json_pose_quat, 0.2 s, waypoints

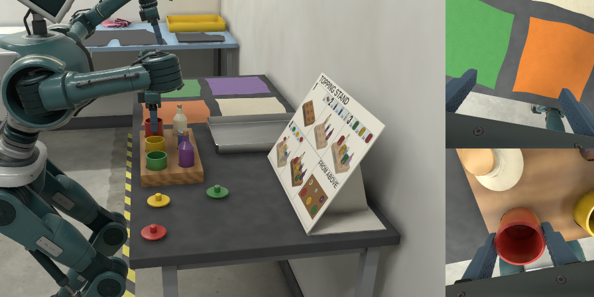R 328 18 875, -1 0 -100, -1 -100 0, 57. L 374 462 1056, 24 0 -97, 0 -100 0, 110. Base. Camera 304 -1444 1448, 15 90 -41, 99 -16 1
{"right": {"position": [0.328, 0.018, 0.875], "rotation": [0.001, -1.000, 0.004, 0.003], "gripper": 0.057}, "left": {"position": [0.374, 0.462, 1.056], "rotation": [0.002, 0.992, 0.000, 0.123], "gripper": 0.110}, "base": [0.000, 0.000, 0.000]}

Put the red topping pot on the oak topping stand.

{"right": {"position": [0.327, 0.018, 0.873], "rotation": [0.001, -1.000, 0.004, 0.002], "gripper": 0.048}}
